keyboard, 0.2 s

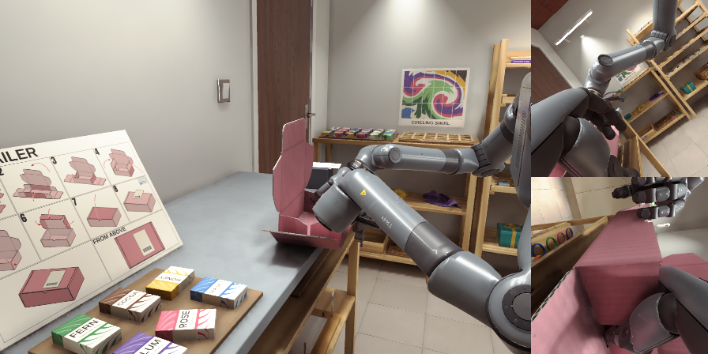R 150 359 1081, -70 70 14, -34 -16 -93, 0, tips 17 36 124, 24 52 125, 6 52 123, -13 54 120. L 227 340 898, 24 82 53, -34 58 -74, 48, tips 17 -14 124, 26 -79 125, 6 -79 125, -15 -79 121. Base. Camera 1240, 0 24 97, 100 1 0

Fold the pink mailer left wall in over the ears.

R> d1 f1 i1 j3 L> a1 f1 w1
